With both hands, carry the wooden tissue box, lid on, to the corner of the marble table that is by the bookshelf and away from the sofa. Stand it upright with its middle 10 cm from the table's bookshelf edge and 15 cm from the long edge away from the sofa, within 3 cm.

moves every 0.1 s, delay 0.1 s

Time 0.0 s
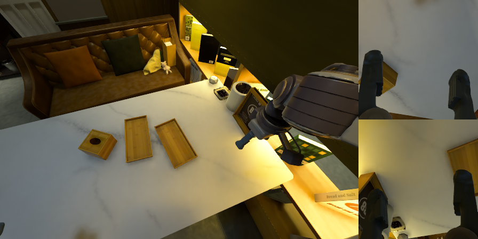C556 R553588291500600500406500467072e588532247 L398587236500600500406500467072e452529214

hold
B500503498
B498511494
B497522488
B496534482
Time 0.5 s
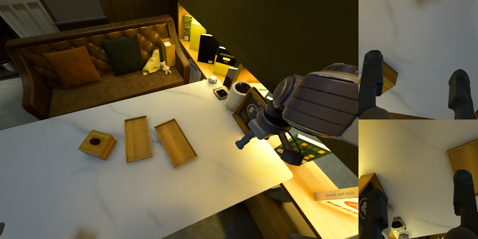C556 R553588291500600500406500467072e589532247 L398587236500600500406500467072e453529214

B495544477
B493553472
B493559469
B492564466
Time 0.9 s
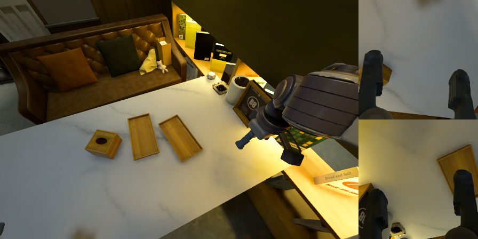C556 R553588291500600500406500467072e591532249 L398587236500600500406500467072e455529215

B492567464
B492569463
B493568464
B493564465
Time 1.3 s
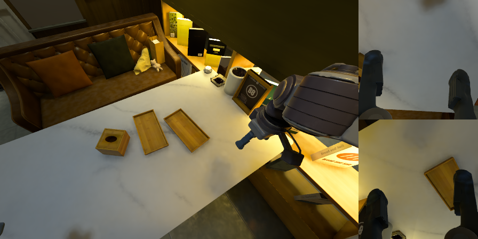C556 R553588291500600500406500467072e591532250 L398587236500600500406500467072e455529215

B493559468
B494553472
B495545476
B494535481
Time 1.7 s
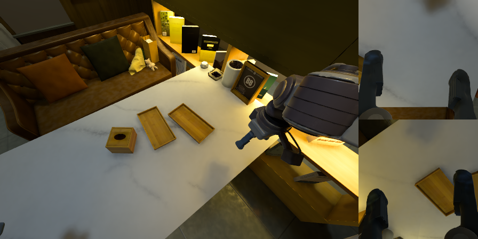C556 R553588290500600500406500467072e590532249 L398587236500600500406500467072e454529215

B494523487
B495512493
hold
hold
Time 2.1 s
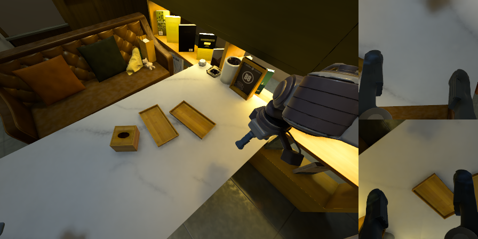C556 R553588291500600500406500467072e589532247 L398587236500600500406500467072e452529214

hold
hold
hold
hold
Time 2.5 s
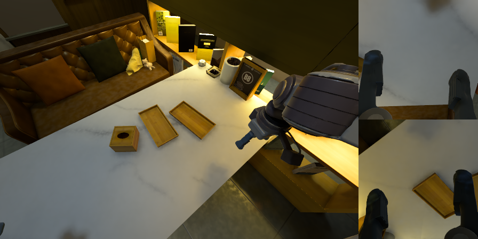C556 R553588291500600500406500467072e588532247 L398587236500600500406500467072e452529214

hold
R500502500 L500502500
R500508500e500508500 L500508500e500508500
R500517500e500517500 L500517500e500517500
R500526500e501526501 L500526500e500525501
R500533500e503530502 L500533500e501530504
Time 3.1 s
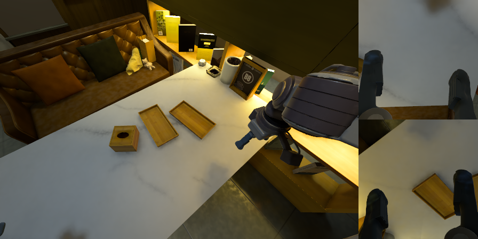C556 R553588291500600500406500467072e589532247 L398588236500600500406500467072e452529214

R500532500e502530501 L500532500e501530503
R500530500e501529500 L500530500e501529501
R500529500e500528500 L500528500e501528500
R500528500e500528500 L500528500e500528500
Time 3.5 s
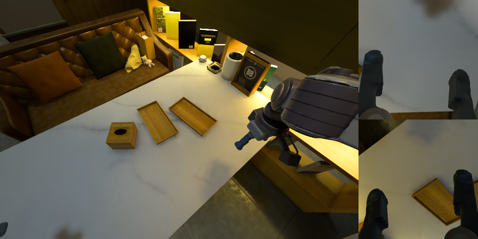C556 R553589291500600500406500467072e589533247 L398589236500600500406500467072e452529215

R500526500e499527499 L500526500e500527498
R500519500e497523497 L500519500e499524495
hold
hold
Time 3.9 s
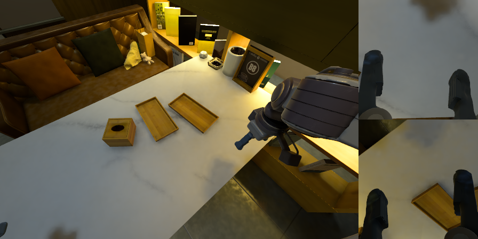C556 R553589291500600500406500467072e589533247 L398588236500600500406500467072e452529215

hold
hold
hold
Le501498496
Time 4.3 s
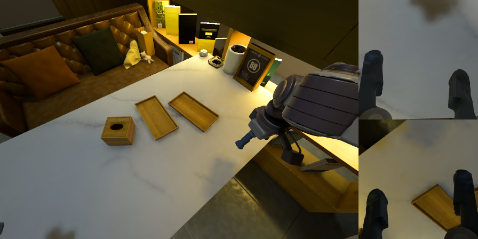C556 R553588291500600500406500467072e588532247 L398587236500600500406500467072e452529214

Le501495490
Le502492484
R498501500500500500460 L500501501500501500460e503492484
R492504502502497500460 L501503505502503502460e505496491
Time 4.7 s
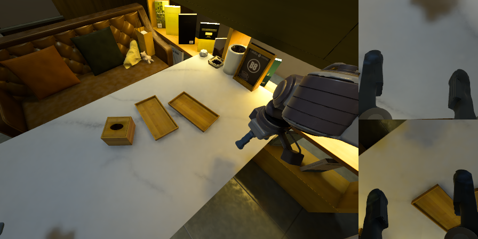C556 R553588291500600500406500467072e588532247 L398587236500600500406500467072e452528211

R482507505505495499460 L502507511503507504460e508500501
R469513510508491499460 L503511520506513506460e513505511
R458517513511487499460 L504515527507517508460e515507517
R452520514512485499460 L504518532509520509460
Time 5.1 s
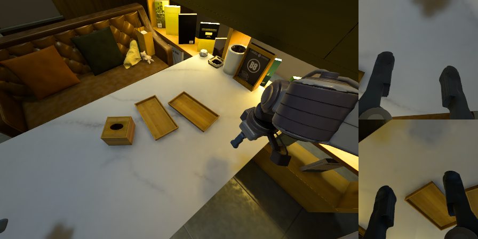C556 R547590293501600506408503461048e587532248 L398589240496600504403497475046e454527210

R449520514513484499460 L504519534510521510460
R448521513513484499465 L504519534510522510467
R447521513514484499500 L505520534510522510500e512508513
R447521513514483499500 L505519534510522510500e508506509
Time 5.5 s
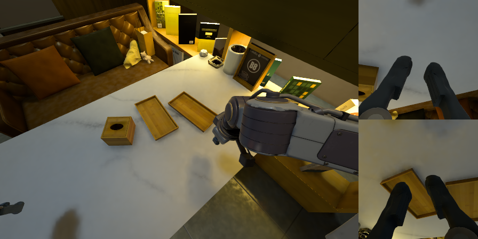C556 R531597297501598520416512447012e579532254 L399596251488598516401488497010e459530216

R447521512514483500500 L505520534510521510500e505503505
R447520511513483500500 L505519534510521510500e502503504
R447520511514483500500 L505520534511521510500
R447520510514484499500 L505520534511522510500
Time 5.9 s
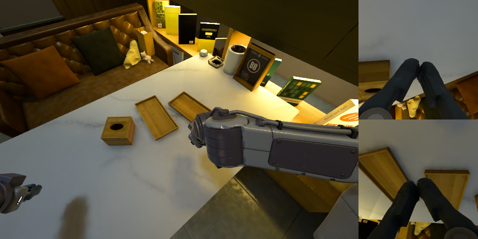C556 R514604301498594534427521435000e567533258 L401602262483594529405477519000e461531219

R447520510514484499500 L505520533510522510500e494505508
R448520509514484499500 L505520533510522510500e489503506
R448520508514483499500 L505520533510522510500e485502504
R448520507514483499500 L506520533511522510500e484506508
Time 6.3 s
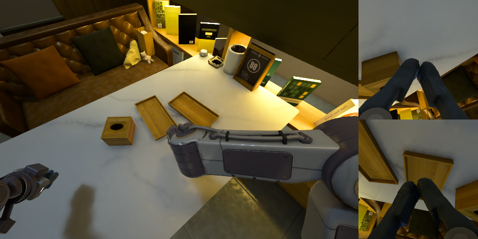C556 R498610304492588546440533427000e552535260 L402609272482588544415464538000e459533222

R448520507514483499500 L506520533511521510500e485510512
R448519506514483499500 L506520533511521510500
R448519506514483499500 L506521533510521510500
R449519505514483499500 L506521533510522510500
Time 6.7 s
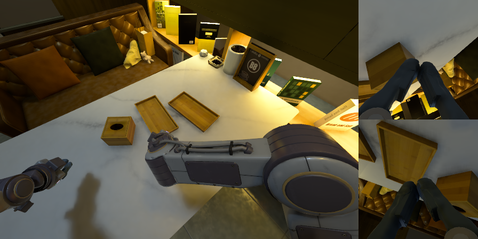C556 R481616306484581557454545423000e539540260 L404615283485581557430450552000e454536225

R449520504514484498500 L506521533510522510500
R449519504514484498500e465530498 L506521532511522510500
R450518503513484499500e470533503 L505520531510521510500
R458515502511486499500e479532507 L505518526509518508500
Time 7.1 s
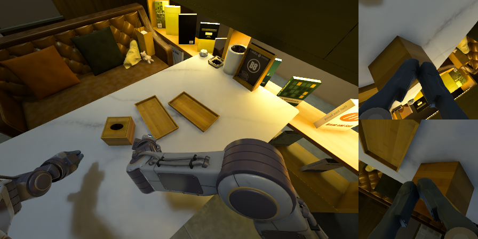C556 R465623308475572565469557424000e526548258 L406622293491573568450437560000e449542231

R468512501509489499500e485526506 L504513520507513506500
R481507501e492517504 L502508512505508504500
hold
hold
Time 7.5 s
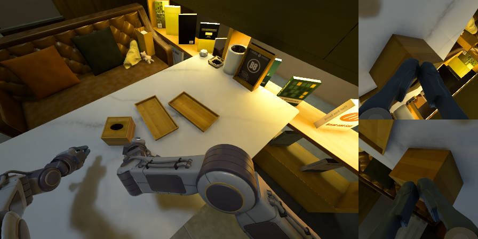C556 R455626308469567568478564426000e520557260 L407626300497567574464430562000e444548235

hold
R500500500
hold
R500502503501498500500 L498502504500502500500
R501504508503496500500 L496504511501504501500
R501508517506493500500e506509513 L493508522503508503500
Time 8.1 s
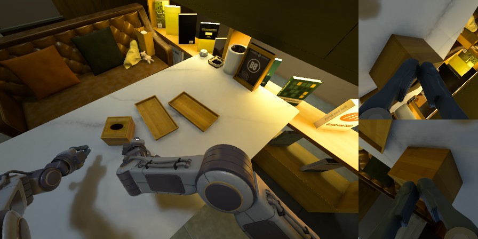C556 R455626308468566568478565427000e520558261 L407626300497567575465430562000e444549235

R499511524510489499500e510516520 L491512532506512506500
R498514529512486499500e512520523 L492515539507515507500
R496515531513485499500e511521521 L495516541508517508500
R495515529513485499500 L499515539508517508500
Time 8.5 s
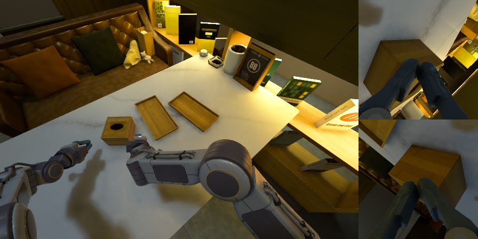C556 R454629315461560570486571431000e522562265 L405630309503563577475425562000e437556238

R492514527513485499500 L504514536508518508500
R489513524512486499500e503523512 L509513533507515507500
R486513524509490499500e501527509 L513513532505510505500
R484511520e497528505 L516511527504506503500
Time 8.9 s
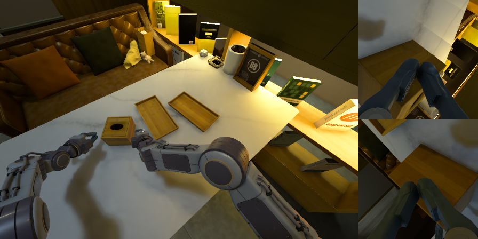C556 R452634324451551570498580440000e524568270 L405634321513558581494419559000e431570241

R484508514e493525501 L517509520
R485505507e493520499 L516506512
R486503502e495516498 L514503506500500500500
R489501501 L511501502
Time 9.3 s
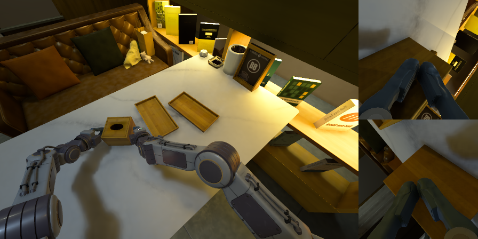C556 R447637329448548570501583444000e522577271 L410638328516556582499417556000e431577243

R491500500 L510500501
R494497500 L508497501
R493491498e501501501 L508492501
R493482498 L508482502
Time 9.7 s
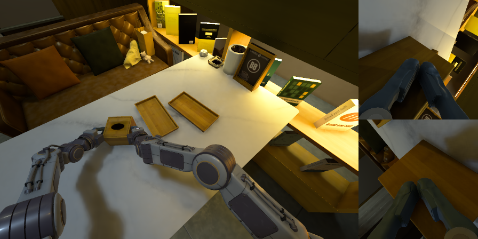C556 R445638330449549571501583444000e521579271 L412638329514556582498418557000e433576243

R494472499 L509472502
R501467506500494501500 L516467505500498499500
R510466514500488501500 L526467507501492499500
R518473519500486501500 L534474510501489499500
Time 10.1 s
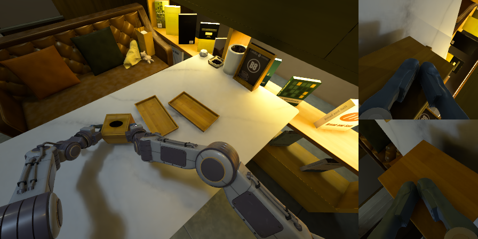C556 R446631330448549571502583444000e523575272 L412631329513556582498418557000e435570243

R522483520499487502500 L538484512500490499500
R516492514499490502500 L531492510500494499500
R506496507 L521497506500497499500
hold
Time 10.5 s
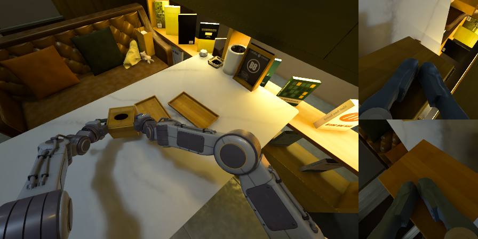C556 R453624337440549564509583445001e533569277 L420624332503556583491418556002e446562243

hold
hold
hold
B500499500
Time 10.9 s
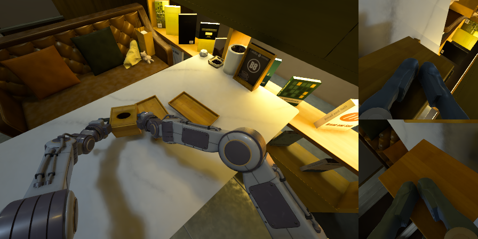C556 R455624338439549562510583445001e535568277 L422624332502556583490418556002e448561243

B501495498
B501488495
B502480491
B502471488
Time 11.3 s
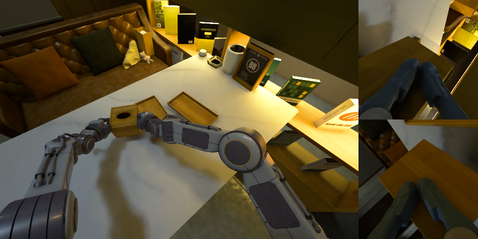C556 R455624338439549562509583445000e536568278 L422624332502556583490418556000e448561244

L509500503 B503464485
B503457482
B503450479
B504444477
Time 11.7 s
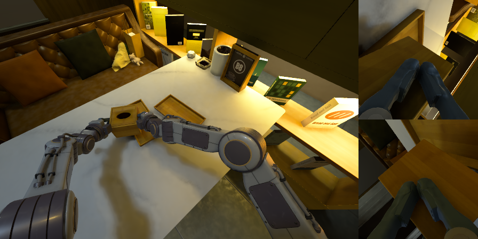C556 R455624338439549562509583445000e536568278 L422624332502556583490418556000e448561243

B504440474
B504436472
B504432471
B505429470
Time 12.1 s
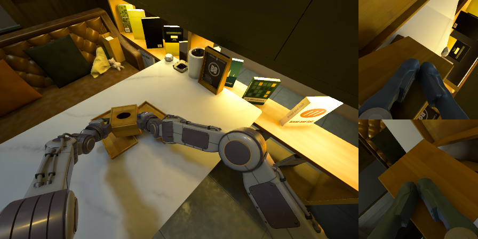C556 R455624338439548562509583445000e536568277 L422624332502556583490418556000e448561243

B505427469
B504426469
B504427469
B504428470
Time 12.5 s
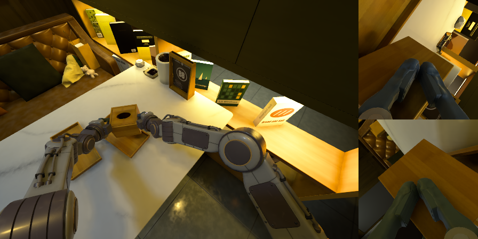C556 R455624338439548562510583445000e535568277 L422624332502556583490418556000e448561243

B504431471
B504433472
B504437473
B504442475
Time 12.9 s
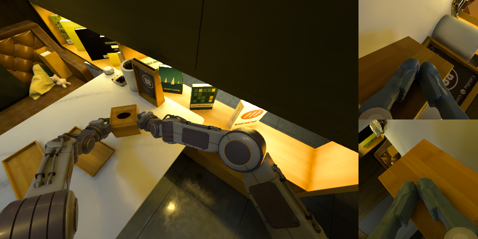C556 R455624338439549562510583445000e535568277 L422624332502556583490418556000e448561243

B504448477
B504454480
B503460483
B502467486
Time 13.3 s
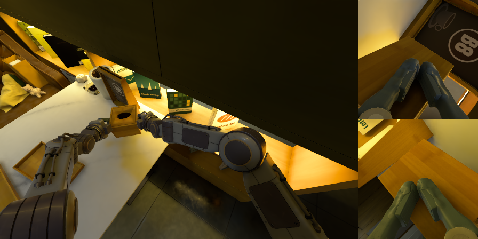C556 R455624338439549562510583445000e535568277 L422624332502556583490418556000e448561243

B502475490
B502483493
B501492496
hold
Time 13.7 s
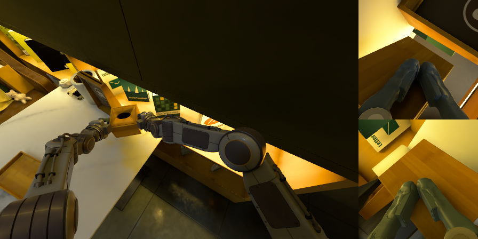C556 R455624338439549562510583445000e535568277 L422624332502556583490418556000e448561243

hold
hold
hold
R495500498 L509500503
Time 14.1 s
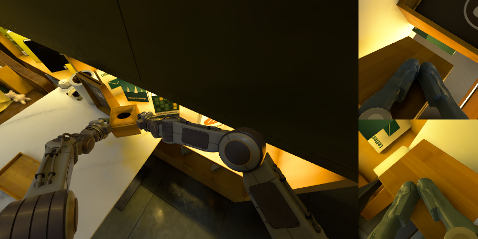C556 R455624338439549562510583445000e535568278 L422624332502556583490418556000e448561243

R497504499 L511504504
R500510501 L514510506
R500520502 L514521507
R499529501 L513530506
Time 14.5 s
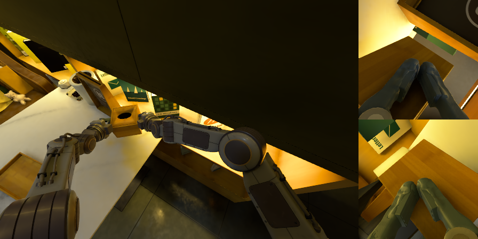C556 R456625339439548562510583445000e536569278 L423625333502556583490418556000e448562244

R496531499 L510531503
R494526497 L508526502
R494518497 L508519501
R494513497 L508514502
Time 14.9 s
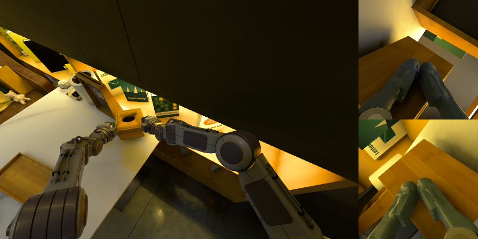C556 R457634340438549562509583445000e535575279 L424634333502556583490418556000e448568246

hold
R493503497
hold
hold
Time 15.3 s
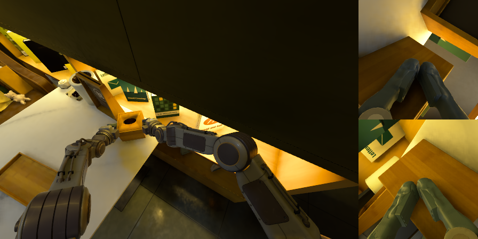C556 R457637339438548562509583445000e535577279 L424637333502556583490417556000e447570246

R496500498 L504500501
R500499498500499501540 L500500500500502499540
R506497496500499501540 L496498496500502499540
R512494492500500500540 L492494489500501499540
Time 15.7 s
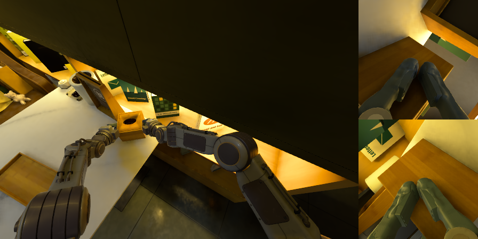C556 R457637339438548562509583445000e535577279 L424637334503555583490417555006e447571246

R517486482500500500540e520476503 L491487477500500500540
R518478471500500500540 L493478467500500500540
R516472462500500500540 L498471460500500500540e505456483
R513468458499500500540 L502468456500500500533e504452478
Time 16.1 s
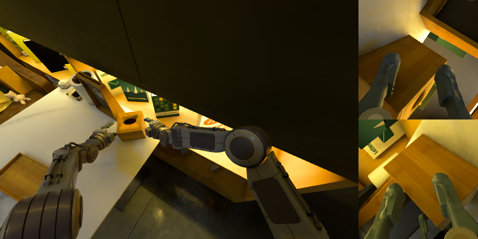C556 R462633333438548562509583445036e540570280 L422633326503555583490417555044e447565245

R510467456 L505467455e501451473
R509467456 L507467456e502455471
R508471461 L508471462
R506476469 L507477469
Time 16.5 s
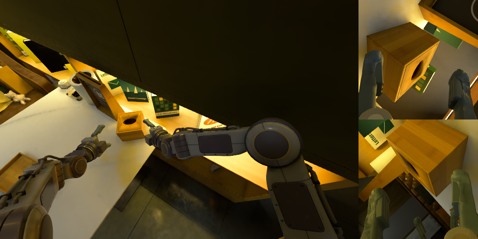C556 R466622319438548562509583444071e546558277 L423622312503555583490417555072e449550237

R504485480 L504485481
L502492491
hold
R500499499
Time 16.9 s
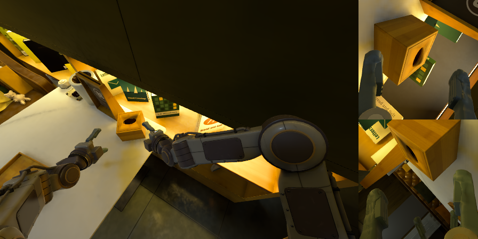C556 R467617313438548562509583444072e548552274 L425617306503555583490417555072e450543232

hold
hold
hold
hold
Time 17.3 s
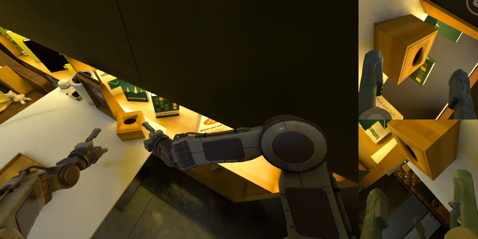C556 R467617313438548562509583444072e548551274 L425617306503555583490417555072e450542232

hold
hold
hold
hold
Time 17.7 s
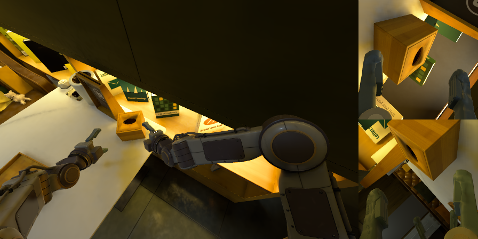C556 R467617313438548562509583444072e548551274 L425617306503555583490417555072e450542232

done
